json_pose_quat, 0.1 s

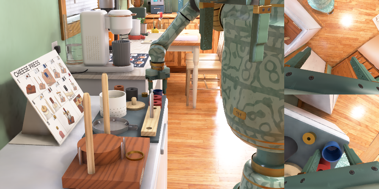R 114 -648 868, 0 0 -100, -99 -11 0, 64. L 450 325 1269, 0 0 -100, -9 100 0, 110. Base. Camera 809 797 1375, -37 -88 -31, -92 39 -1
{"right": {"position": [0.114, -0.648, 0.868], "rotation": [0.002, 0.746, -0.666, 0.001], "gripper": 0.064}, "left": {"position": [0.450, 0.325, 1.269], "rotation": [0.001, -0.046, 0.999, -0.001], "gripper": 0.110}, "base": [0.000, 0.000, 0.000]}

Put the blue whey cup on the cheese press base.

{"right": {"position": [0.114, -0.648, 0.867], "gripper": 0.024}}
